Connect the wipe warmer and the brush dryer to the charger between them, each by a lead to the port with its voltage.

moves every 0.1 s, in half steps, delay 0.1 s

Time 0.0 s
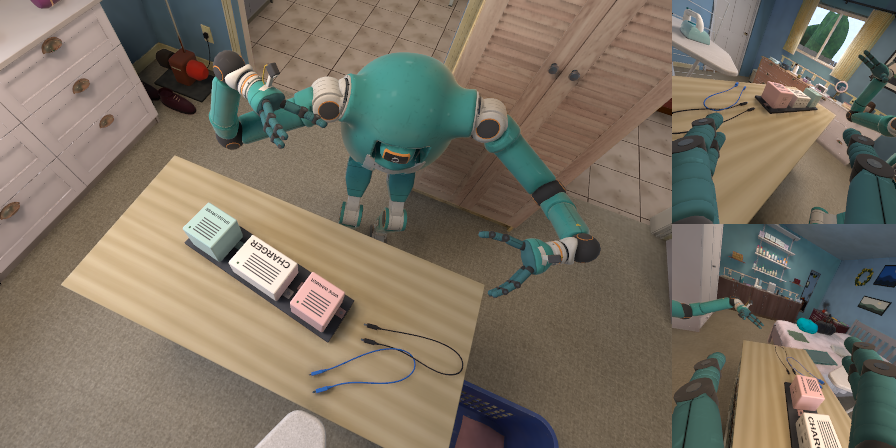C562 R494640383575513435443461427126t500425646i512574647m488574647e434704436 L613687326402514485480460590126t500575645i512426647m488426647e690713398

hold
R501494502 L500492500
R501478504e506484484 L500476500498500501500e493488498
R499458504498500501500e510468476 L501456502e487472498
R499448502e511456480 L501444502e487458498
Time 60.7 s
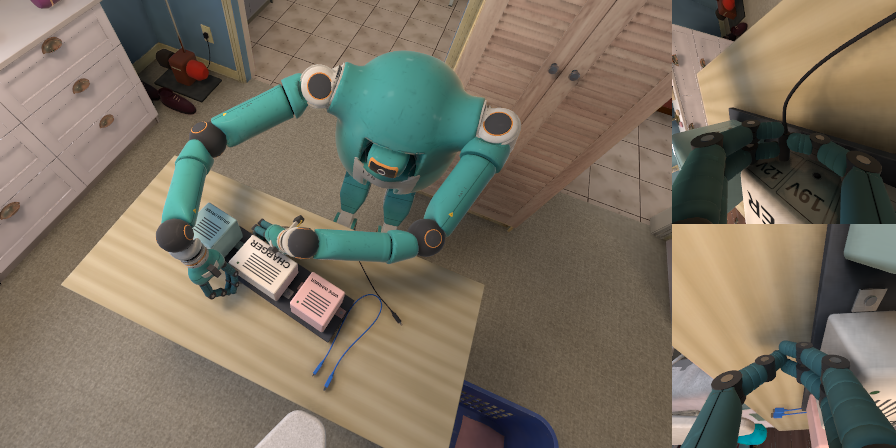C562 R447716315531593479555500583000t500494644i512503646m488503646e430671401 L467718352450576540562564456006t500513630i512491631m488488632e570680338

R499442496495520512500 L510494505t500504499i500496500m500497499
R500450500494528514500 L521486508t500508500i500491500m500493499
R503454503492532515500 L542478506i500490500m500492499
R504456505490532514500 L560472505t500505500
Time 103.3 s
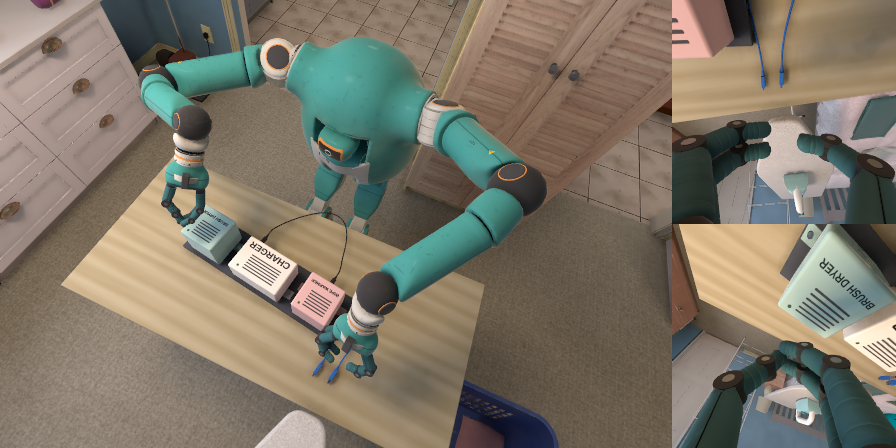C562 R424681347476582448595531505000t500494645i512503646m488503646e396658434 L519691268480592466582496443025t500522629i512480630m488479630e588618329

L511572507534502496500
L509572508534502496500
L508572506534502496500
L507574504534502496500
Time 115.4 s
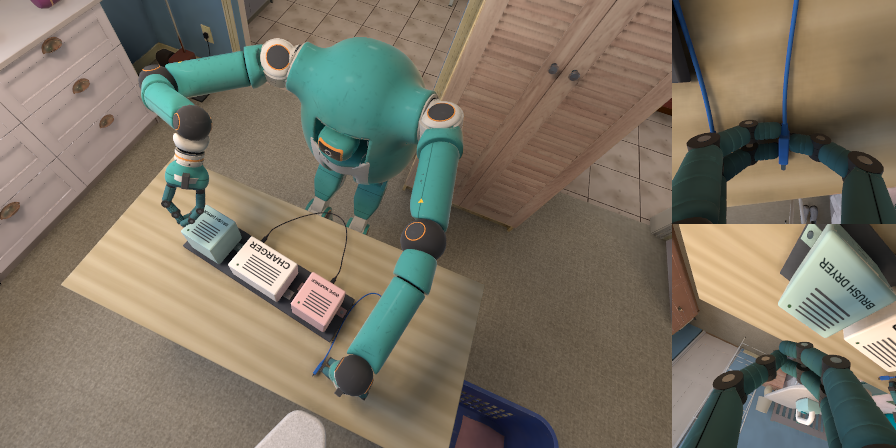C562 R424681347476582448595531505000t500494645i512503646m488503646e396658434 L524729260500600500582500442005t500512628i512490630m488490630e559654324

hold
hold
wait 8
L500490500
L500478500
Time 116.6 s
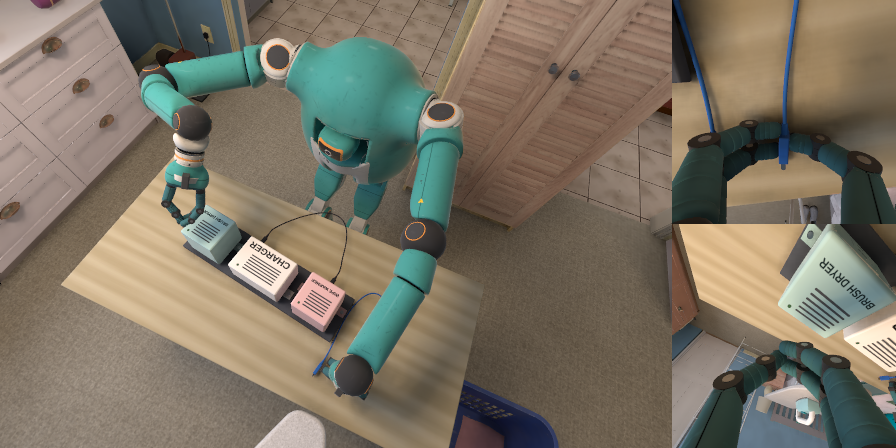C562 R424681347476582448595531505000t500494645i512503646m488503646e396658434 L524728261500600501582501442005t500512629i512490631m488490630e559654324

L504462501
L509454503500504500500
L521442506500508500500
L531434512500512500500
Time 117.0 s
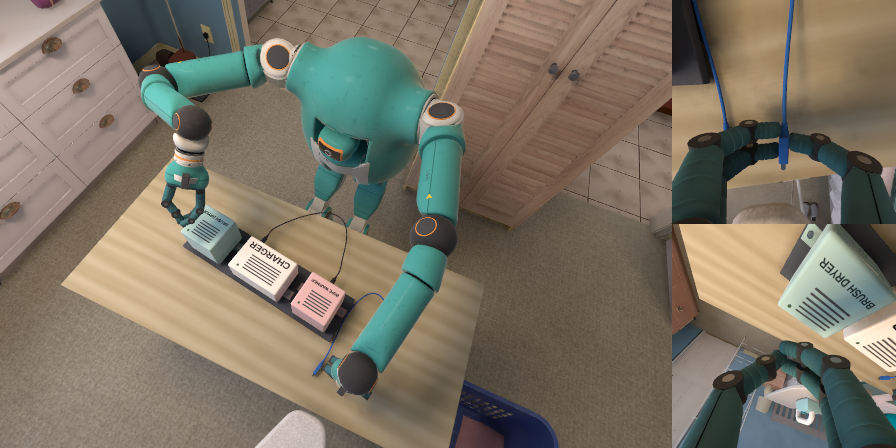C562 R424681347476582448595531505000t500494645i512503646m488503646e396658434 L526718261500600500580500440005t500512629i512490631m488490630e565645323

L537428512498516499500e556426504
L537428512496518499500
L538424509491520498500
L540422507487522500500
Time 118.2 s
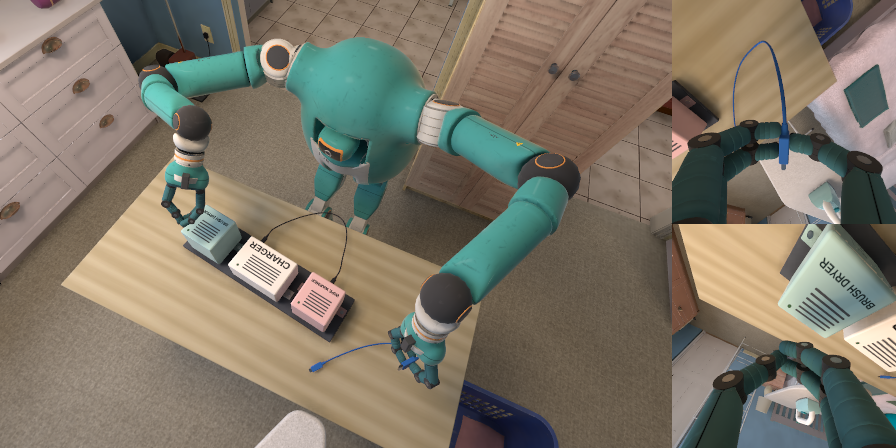C562 R424681347476582448595531505000t500494645i512503646m488503646e396659434 L553666266499594467539470413005t500512629i512490630m488490630e607612337

L544418506481524491500
L544418508480524489500
L544418506479524487500
L544416506479524487500
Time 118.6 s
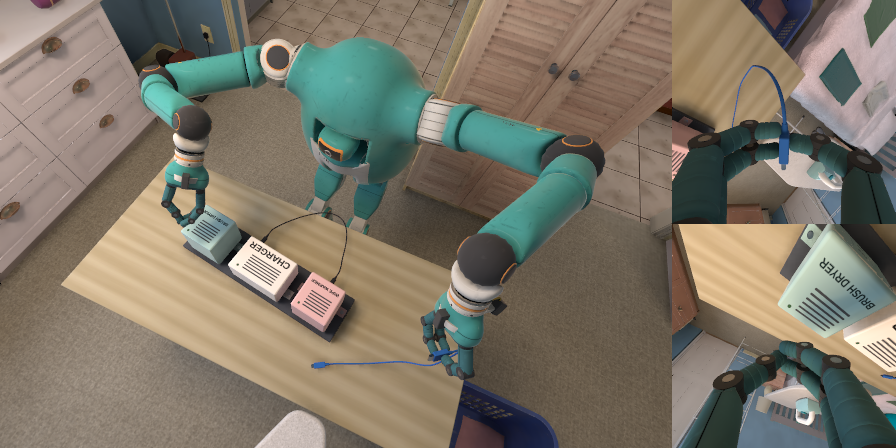C562 R424681347476582448595531505000t500494645i512503646m488503646e396659434 L563648267498588453520454413005t500512629i512490630m488490630e617609344

L544416506479522487500e538506522
L542420506481520487500e534514515
L539428505483518486500e526514511
L533438505484516488500e522512510
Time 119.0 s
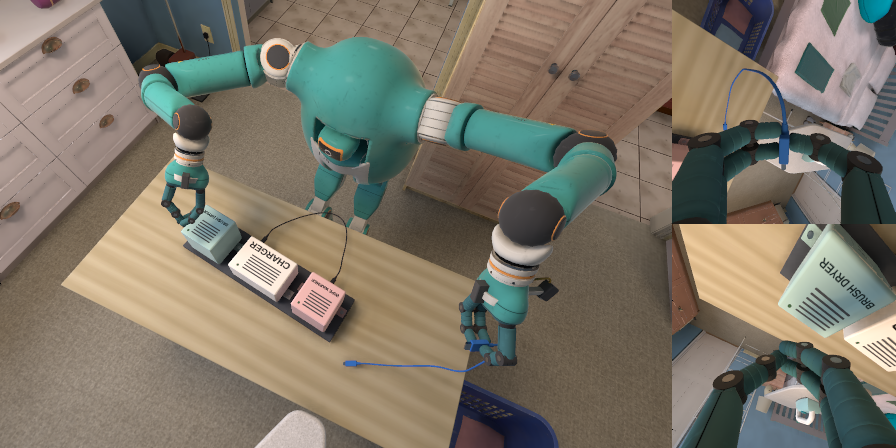C562 R424681347476582448595531505000t500494645i512503646m488503646e396658434 L572631268498581441502441419005t500512629i512490630m488490630e625611348

L524454503487512491500e514508506
L515470502492508494500
L506488500
L502498499499500498500
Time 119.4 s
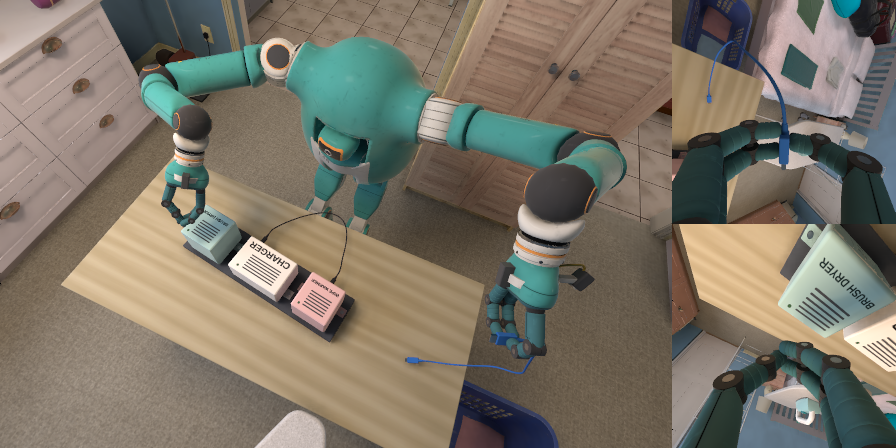C562 R424681347476582448595531505000t500494645i512503646m488503646e396658434 L576624268498577436494436424005t500512629i512490630m488490630e627612349

hold
hold
hold
hold
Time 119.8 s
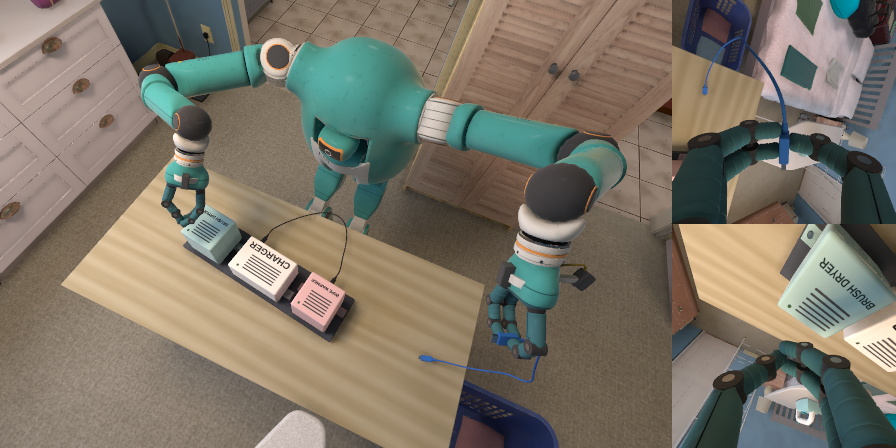C562 R424681347476582448595531505000t500494645i512503646m488503646e396658434 L576624268498577436494436424005t500512629i512490630m488490630e627612349

hold
hold
hold
hold
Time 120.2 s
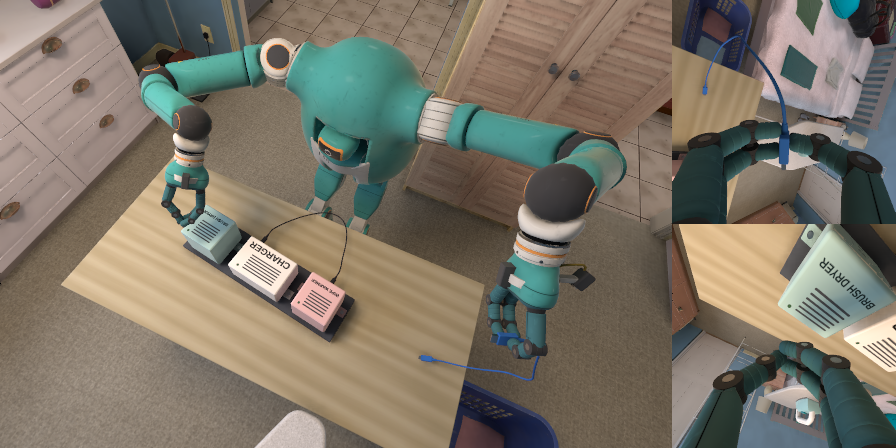C562 R424681347476582448595531505000t500494645i512503646m488503646e396658434 L576624268498577436494436423005t500512629i512490630m488490630e627612349

hold
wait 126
L498508509
R502500499 L498518520501502498500
R513502500 L496536537503506497500
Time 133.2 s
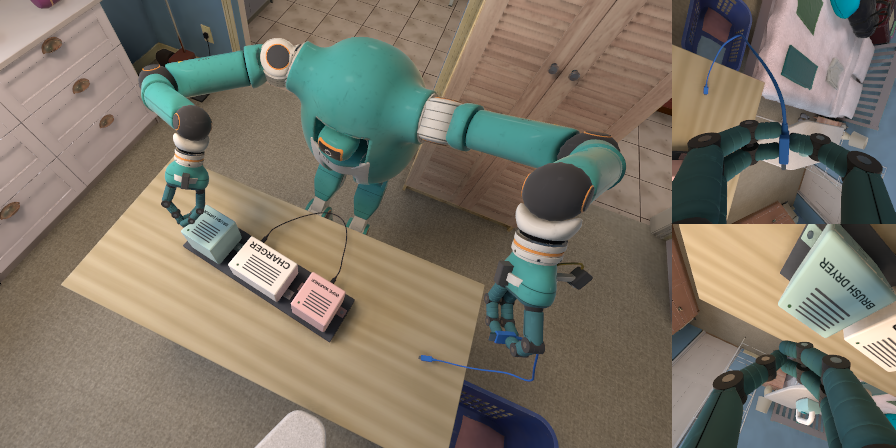C562 R424681347476582448595531505000t500494645i512503646m488503646e396658434 L576626270498577436493436423005t500512629i512490630m488490630e628613350

R527502500 L493552554503508497500
R552506499501498496500 L493564565505510494500
R577508498500494492500 L492570571505512494500
R593510497499492490500 L493574573506512494500
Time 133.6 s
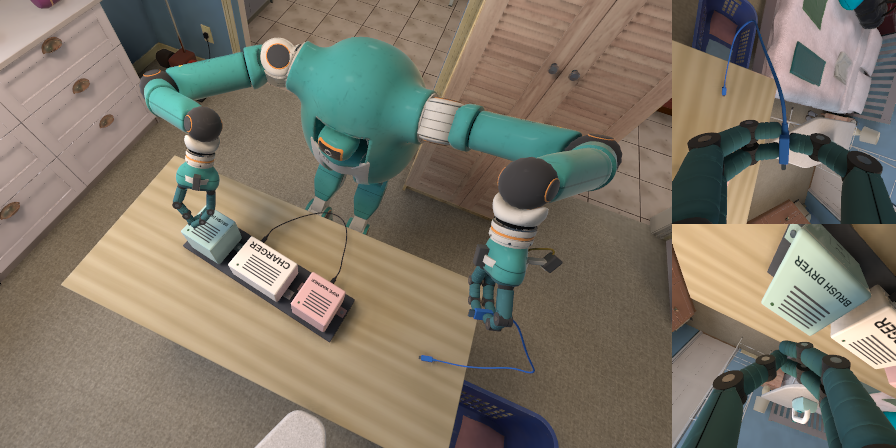C562 R435682347480582447596528506000t500494645i512503646m488503646e399660428 L574639284497578438485438423005t500512629i512490630m488490630e636619354

R601510496500490487500 L490574572506512494500
R604512498500490485500 L487576569508512493500
R604514498499490484500 L486578565512514492500
R605514495499488484500 L484584559516514491500
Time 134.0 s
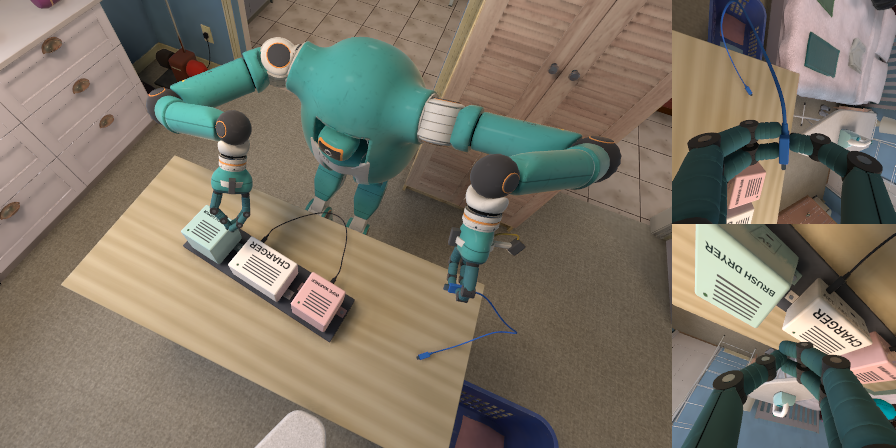C562 R457685346492584446597518513000t500494645i512503646m488503646e405665416 L571656299496582443474444421005t500512629i512490630m488490630e641625358

R603514496500488485500 L480586552518516490500
R605514495500488485500 L476590545520518490500
R603514494497490484500e545518449 L474592539522518489500
R603516494497490484500 L474592533524520491500
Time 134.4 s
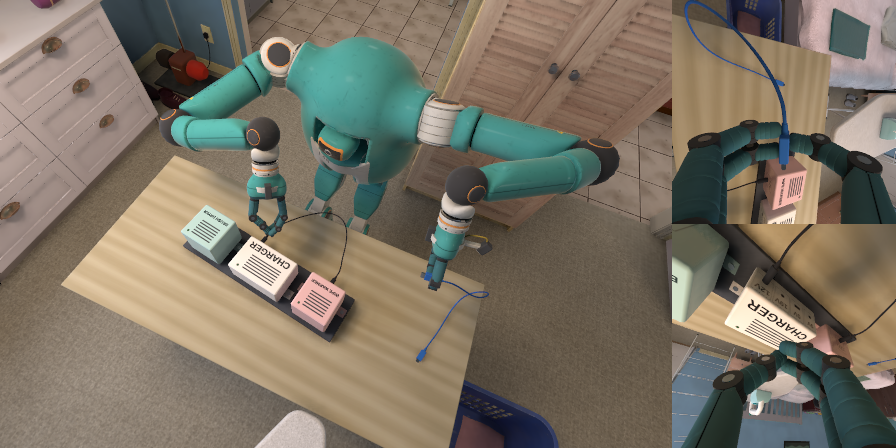C562 R480688344506583445597507521000t500494645i512503646m488503646e414670404 L567675309496589455460458419005t500512629i512490630m488490630e640625356

R603518494498488486500 L471592528528520489500e467486468
R604518491497488484500 L468590520529520491500
R602520490497490484500 L469586514529522491500
R602522490495490485500 L469592516529522493500
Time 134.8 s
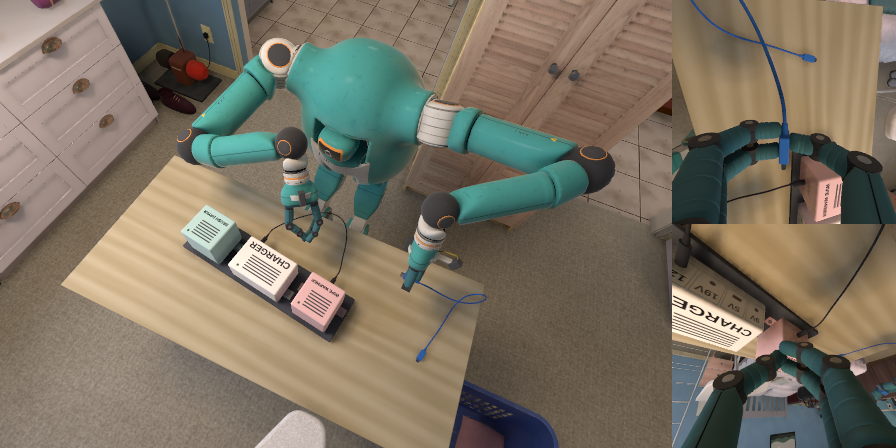C562 R503692343519581444596497529000t500494645i512503646m488503646e427676394 L560695315498597476445479419005t500512629i512490630m488490630e631623348

R601524488495490485500 L469590514529520493500
R600528486495490485500e558528478 L471588513528520496500
R597532483495490485500 L474584510524518497500
R594538478496490487500 L483574507516512499500
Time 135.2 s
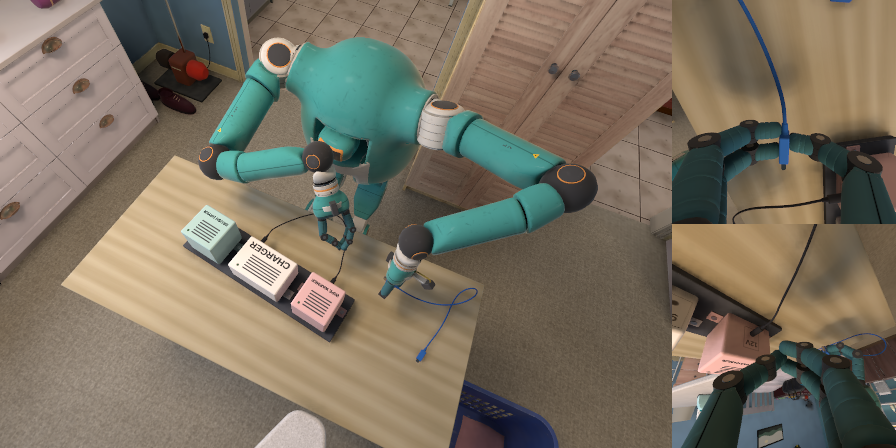C562 R525697339532576443593488536000t500494645i512503646m488503646e440682389 L554714318500600496433497426005t500512629i512490630m488490630e618624337

R589544475496490487500 L491564505509506502500
R571542472495492491500 L497548503502504501500
R550544470498496494500 L499538502
R530536474 L498526501500500500500
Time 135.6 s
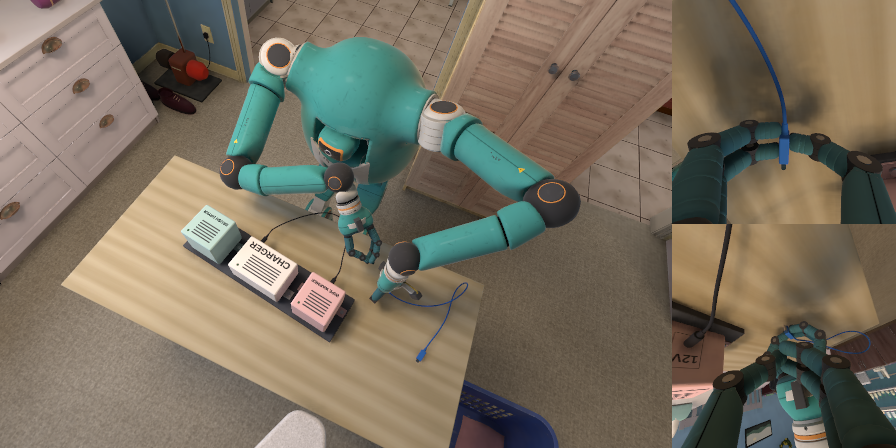C562 R541707333540573444589483541000t500494645i512503646m488503646e450689387 L552726319500600500430500428005t500512629i512490630m488490630e614629333

R513526481499500498500e508506500 L500516500
R503514491 L500508500
hold
hold
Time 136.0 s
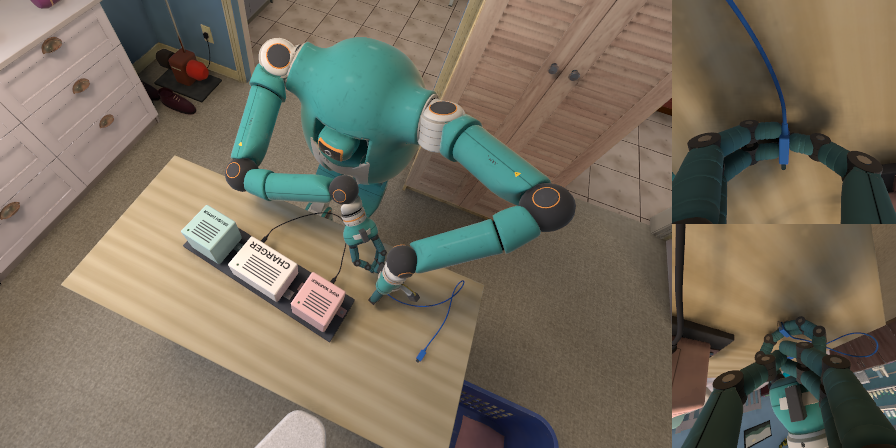C562 R543710331541572444589482541000t500494645i512503646m488503646e452690387 L552728319500600500430500428005t500512629i512490630m488490630e613630332

hold
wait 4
Lt500498500i500503499m500502499
Lt500499500i500501500m500501500
Lt500501500i500499500m500499500
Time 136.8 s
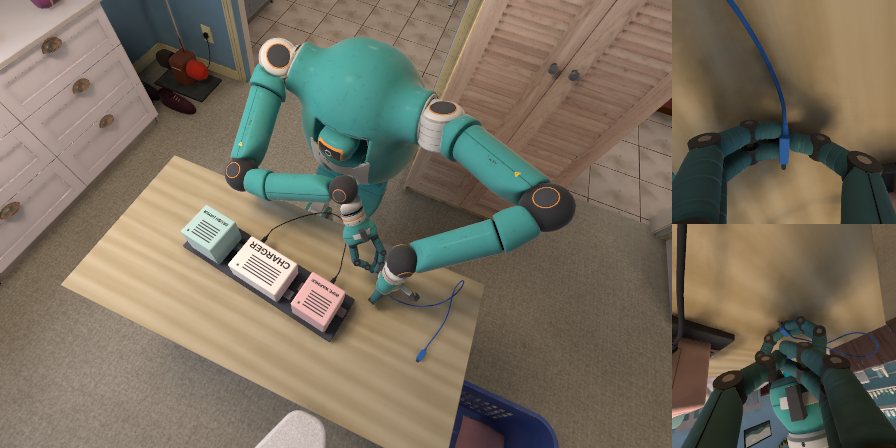C562 R543710331541572444589482541000t500494645i512503646m488503646e452690387 L552728319500600500430500428005t500512630i512490631m488490630e613630332

Lt500503500i500497500m500497500
Lt500504499i500496499m500496499
Lt500507500i500492500m500492500
Lt500508500i500491500m500491500
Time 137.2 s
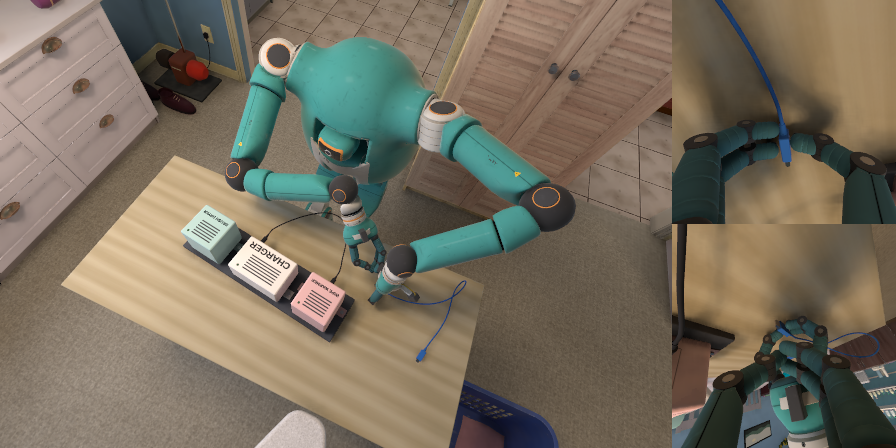C562 R543710331541572444589482541000t500494645i512503646m488503646e452690387 L552728319500600500430500428013t500516629i512486630m488486630e613630332

hold
hold
hold
hold
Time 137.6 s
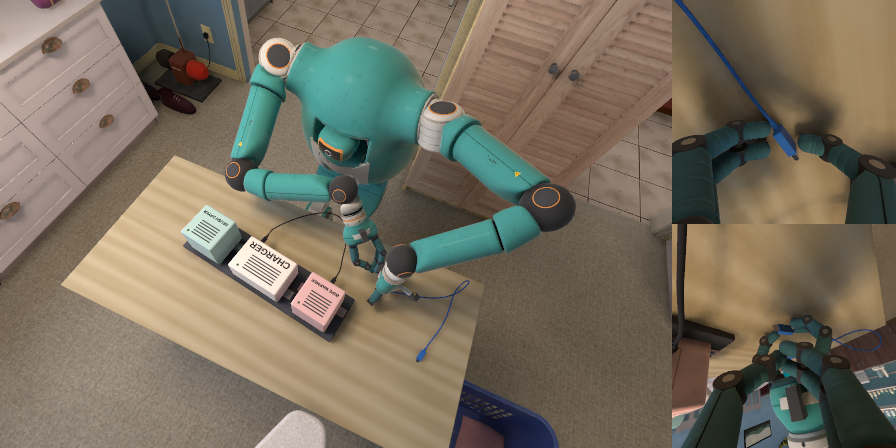C562 R543710331541572444589482541000t500494645i512503646m488503646e452690387 L552728319500600500430500428026t500522629i512479631m488479630e613630332

hold
hold
hold
R501504498 L500496500e499492502
R502510491 L501492498
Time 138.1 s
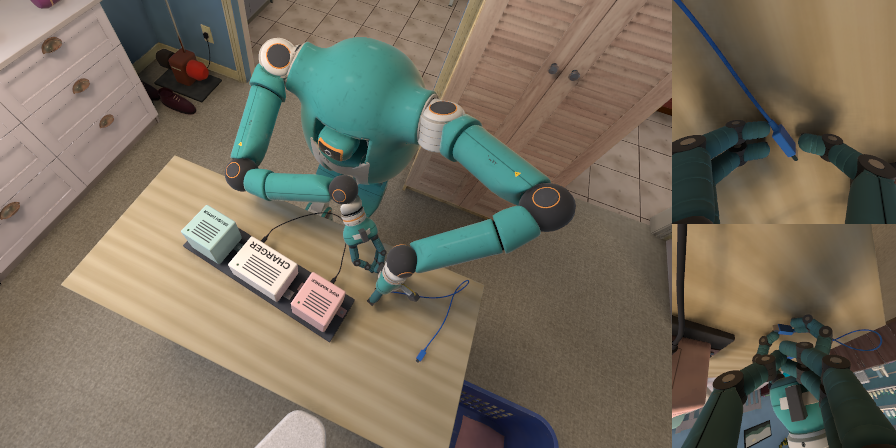C562 R543710331541572444589482541000t500494645i512503646m488503646e452690387 L552728319500600500430500428027t500523629i512479631m488479630e613629332

R504518484 L501484496
R506526477 L504476493
R507530475 L506474492
R504524480 L506480492
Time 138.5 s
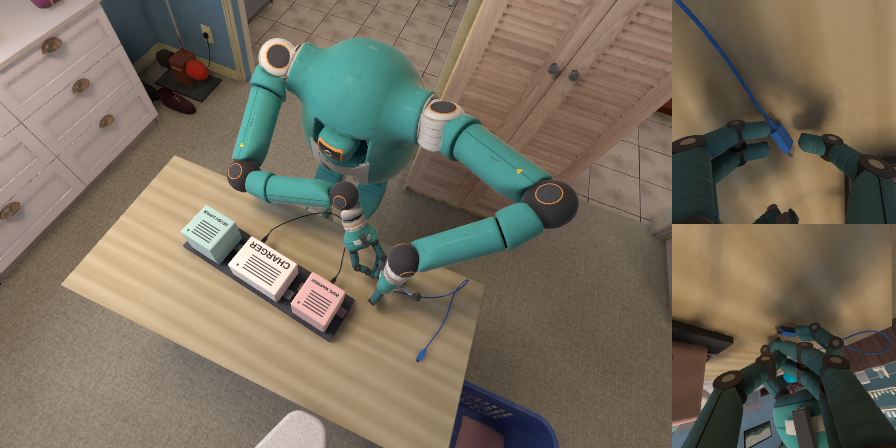C562 R544715327541572444589482541000t500494645i512503646m488503646e454692388 L553724318500600500430500428027t500523629i512479631m488479630e615628334

R502516487 L505488494
L501494498
hold
hold
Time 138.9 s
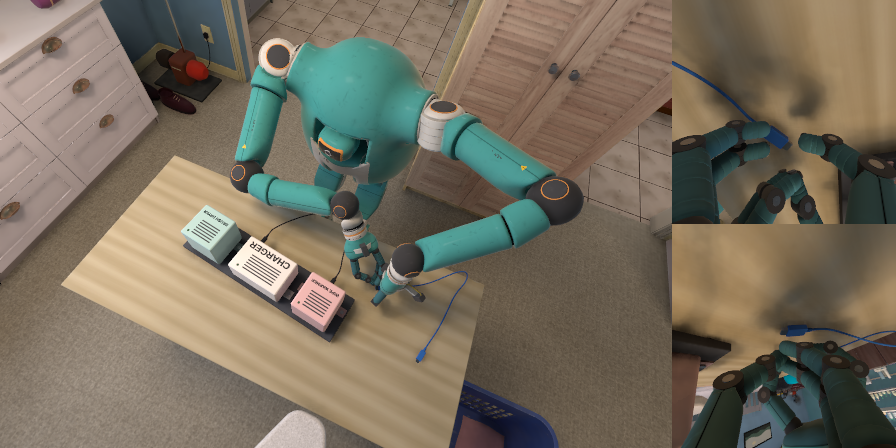C562 R545718325541572444589482541000t500494645i512503646m488503646e454692388 L554722317500600500430500428027t500523629i512479631m488479630e616627334

hold
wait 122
R495490506 L501500502500494500500
R487476512 L501500504500486500500
R467460523501502504500 L502500506498476501500
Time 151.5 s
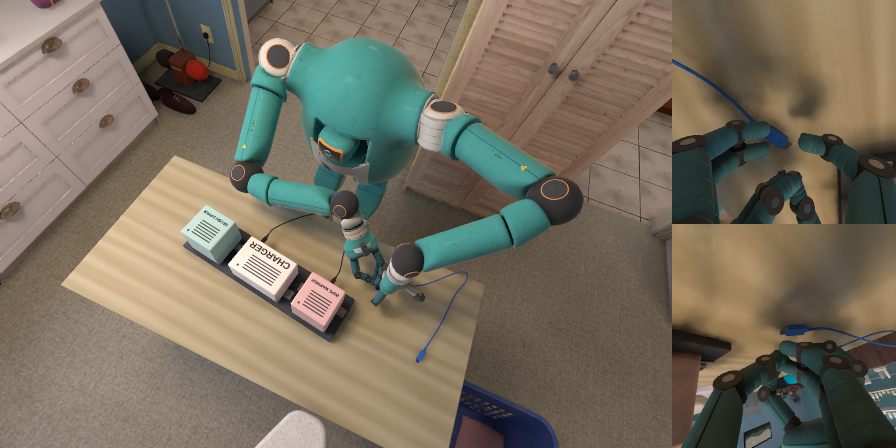C562 R544716325541572444589482541000t500494645i512503646m488503646e453692388 L554722317500600500433500426027t500523629i512479631m488479630e616627335

R449448532504506505500e460470500 L500502506498468499500
R429444534506508506500e447464504 L500502506498464499500
R414450532509508508500e440466510 L502502506498464501500
R402458530509508510500e434470516 L502502506498464501500
